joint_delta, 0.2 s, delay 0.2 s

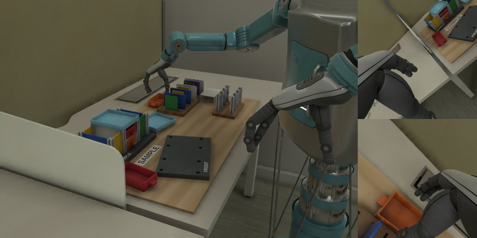R joints 24 58 -15 84 43 -65 34, 498 -527 824, -11 6 -99, 88 -47 -12, 71, tips 15 4 124, 21 90 125, 4 90 125. L joints 52 119 -52 139 106 -36 -8, 329 362 1021, 0 0 -100, -87 50 0, 96, tips 15 12 123, 21 -106 124, 4 -106 125. Torso joints 296. Base. Camera 561 808 1278, -11 -91 -40, -99 11 2

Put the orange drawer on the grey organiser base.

R496492494491488512500500t500500500i500500500m500500500 B500500500
